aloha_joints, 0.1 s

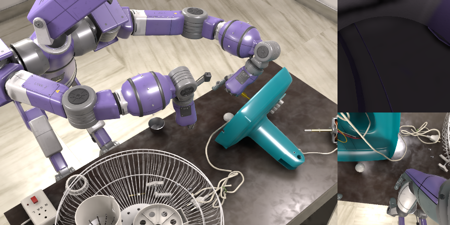R joints 126 -19 -87 55 -81 87 -81, 431 262 82, -66 36 -66, 62 -25 -75, 16, tips 17 25 106, 17 68 107, 6 44 74, -10 40 66. L joints 92 69 -49 62 -77 110 94, 424 479 25, -30 14 -94, -3 99 15, 0, tips 54 -100 78, 23 -46 56, 5 -44 53, -13 -42 47. Torso joints 259. Camera 1203 -369 1143, -55 40 -73, 61 79 -3
[1.612, 1.198, -0.855, 1.090, -1.344, 1.919, 1.633, 0.00, 0.054, -0.100, 0.078, 0.023, -0.046, 0.056, 0.005, -0.044, 0.053, -0.013, -0.042, 0.047, 2.204, -0.329, -1.515, 0.962, -1.418, 1.527, -1.409, 0.16, 0.017, 0.025, 0.106, 0.017, 0.068, 0.107, 0.006, 0.044, 0.074, -0.010, 0.040, 0.066, 0.259]

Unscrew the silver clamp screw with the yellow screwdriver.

[1.607, 1.199, -0.851, 1.085, -1.330, 1.917, 1.634, 0.00, 0.055, -0.100, 0.078, 0.023, -0.048, 0.055, 0.005, -0.048, 0.052, -0.013, -0.044, 0.046, 2.204, -0.329, -1.515, 0.962, -1.418, 1.527, -1.409, 0.16, 0.017, 0.026, 0.106, 0.018, 0.069, 0.108, 0.006, 0.044, 0.074, -0.010, 0.040, 0.066, 0.259]
